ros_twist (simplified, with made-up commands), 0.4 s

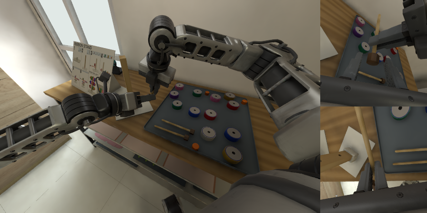R 463 -153 176, 34 0 -94, -71 -66 -26, 7. L 432 -114 169, 36 -87 -35, -72 -49 49, 46. Base. Head -23 42. Camera 117 -32 415, 69 -29 -67, -39 -92 0

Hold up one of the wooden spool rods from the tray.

right_twist: {linear: {x: 0.000, y: 0.000, z: 0.000}, angular: {x: 0.00, y: 0.00, z: 0.00}}
right_gripper: {position: 0.000}
left_twist: {linear: {x: 0.001, y: 0.001, z: -0.001}, angular: {x: 0.00, y: 0.00, z: 0.00}}
left_gripper: {position: 0.000}
cmd_vel: {linear: {x: 0.000, y: 0.000}, angular: {z: 0.000}}
head: {pan: 0.00, tilt: 0.00}
